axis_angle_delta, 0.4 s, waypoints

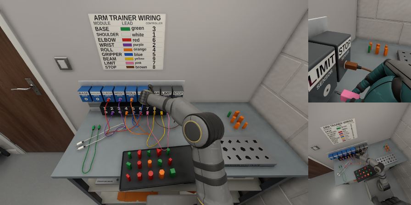R 612 75 181, 65 -6 -76, -9 -100 0, 3, tips 14 28 105, 13 49 106, 5 37 55. Base. Camera 25 159 666, 77 -1 -63, -1 -100 0

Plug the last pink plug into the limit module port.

position: 0.8 0.0 0.1; rotation: -0.03 0.43 0.90 2.3; gripper: 0.0; thumb: 0.0 0.7 -0.2; index: 0.1 -0.8 -0.2; middle: 0.0 0.0 -0.1
base: 0.0 0.0 0.0
